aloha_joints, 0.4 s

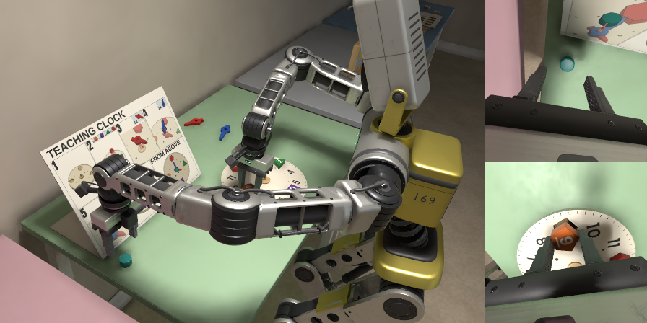R joints 101 11 -106 102 -82 75 8, 369 18 59, -1 0 -100, 98 -18 -1, 40. L joints 99 42 -109 56 -77 83 1, 565 364 82, 0 0 -100, -20 -98 0, 62. Torso joints 297. Base. Camera 117 924 845, 24 -77 -60, -93 -35 8
[1.732, 0.733, -1.906, 0.985, -1.341, 1.451, 0.016, 0.57, 1.759, 0.191, -1.843, 1.776, -1.427, 1.308, 0.147, 0.37, 0.297, 0.000, 0.000, 0.000]

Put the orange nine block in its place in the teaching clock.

[1.732, 0.733, -1.906, 0.985, -1.341, 1.451, 0.016, 0.57, 1.742, 0.187, -1.859, 1.778, -1.455, 1.288, 0.158, 0.31, 0.297, 0.000, 0.000, 0.000]
